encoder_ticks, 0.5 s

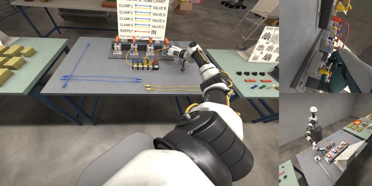R joints 21 70 58 126 -37 -136, 536 -720 66, 75 -54 -39, 61 79 8, 13, tips 18 27 106, 17 67 108, 7 43 74, -10 41 63, -22 39 58. Torso joints 266. Base. Camera 101 -53 503, 43 -38 -82, -59 -80 6
2288,2848,2703,3478,1625,500,13,18,27,106,17,67,108,7,43,74,-10,41,63,-22,39,58,266,0,0,2048

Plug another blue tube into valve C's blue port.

2274,2897,2732,3480,1524,690,14,17,28,106,17,67,108,7,43,74,-10,40,66,-21,39,60,266,0,0,2048
